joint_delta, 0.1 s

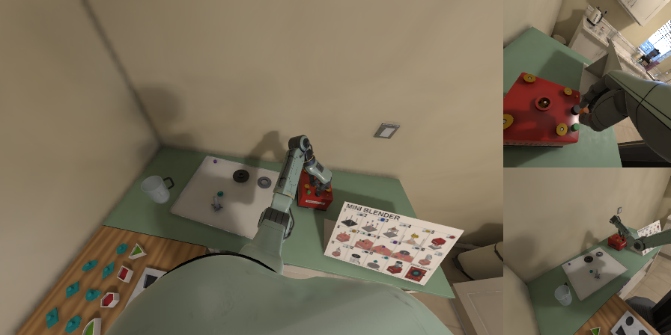R joints 50 37 74 -43 -113 82, 364 -550 200, -5 -2 -100, -86 -51 5, 8, tips 20 41 148, 31 69 150, 8 68 150, -14 52 68. Torso joints 767. Base. Head -29 49. Camera 98 -37 893, 57 -31 -76, -48 -88 0

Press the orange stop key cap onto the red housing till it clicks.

R543541431502506541492t501511497i499495498m500495498r500500500 B500500500
